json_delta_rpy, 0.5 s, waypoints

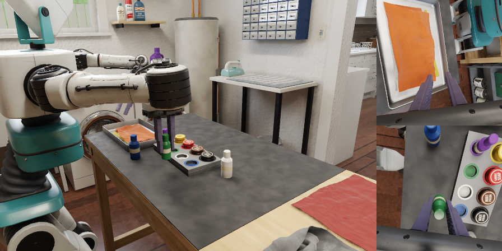R 355 -246 91, 0 0 -100, 100 -5 0, 32. L 420 236 108, -55 -11 -83, -83 4 55, 32. Base. Camera -98 -976 448, 57 76 -31, 79 -61 -3

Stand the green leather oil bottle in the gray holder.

{"right": {"position": {"x": 59.8, "y": 60.0, "z": 6.0}, "rotation": {"roll": 0.1, "pitch": -0.1, "yaw": 0.0}, "grip": 0.23}, "left": {"position": {"x": -0.3, "y": 0.0, "z": -0.2}, "rotation": {"roll": 0.0, "pitch": -0.1, "yaw": 0.0}}, "base": {"forward": 0.2, "left": 0.0, "turn_left": 0.0}}
